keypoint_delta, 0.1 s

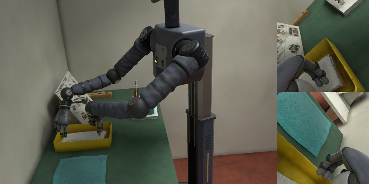R -467 810 1433, -21 98 1, 4 2 -100, 21, tips 15 29 124, 23 65 125, 6 65 125, -10 40 66, -21 39 59. L -273 810 1429, -7 100 1, 4 1 -100, 12, tips 14 -36 124, 23 -62 123, 6 -65 122, -10 -43 56, -22 -42 51. Base. Camera 906, -3 38 92, 100 7 0

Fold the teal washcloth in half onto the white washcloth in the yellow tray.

R500490498500501497500500497t500499500i500500500m500501500r500500500l500500500 L500490497500501503501501494t500500500i500500500m500500501r500500500l500500500 B500500500
